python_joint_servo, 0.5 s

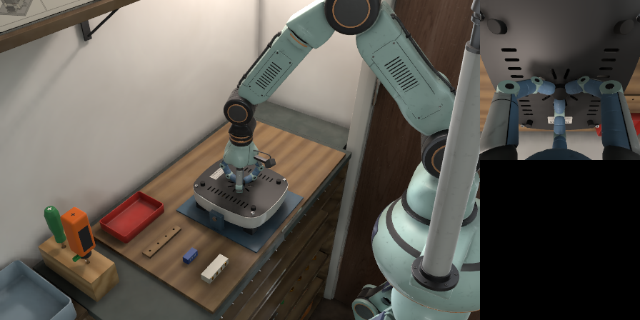R joints -17 30 110 -4 34 -40, 439 142 90, 1 0 -100, 50 87 0, 18, tips 0 -17 131, 15 9 132, -15 8 131. Torso joints 299. Base. Camera -89 901 892, 45 -65 -61, -82 -57 0
arm.servo_j([-0.305, 0.524, 1.921, -0.063, 0.585, -0.697])
arm.gripper.move(0.018)
arm.move_thumb(0.000, -0.017, 0.131)
arm.move_index(0.015, 0.009, 0.132)
arm.move_middle(-0.015, 0.008, 0.131)
torso.move(0.299)
base.move(0.000, 0.000, 0.000)

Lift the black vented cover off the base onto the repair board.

arm.servo_j([-0.305, 0.510, 1.920, -0.062, 0.600, -0.698])
arm.gripper.move(0.003)
arm.move_thumb(0.000, -0.002, 0.120)
arm.move_index(-0.006, -0.003, 0.112)
arm.move_middle(0.005, -0.003, 0.114)
